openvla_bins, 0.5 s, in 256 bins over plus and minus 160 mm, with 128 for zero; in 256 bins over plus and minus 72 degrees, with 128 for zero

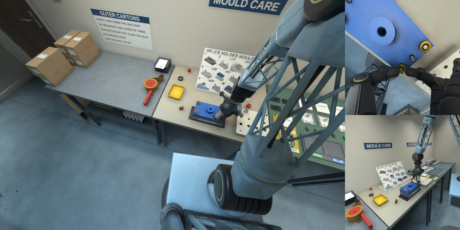R 318 19 838, -2 52 86, 92 -32 21, 11, tips 0 -19 155, 30 124 157, 0 16 157, -30 120 161. Base. Camera 789, 0 -52 -86

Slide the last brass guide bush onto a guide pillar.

128 133 136 128 128 128 0 128 138 122 128 120 134 128 113 119 128 121 134 128 128 128
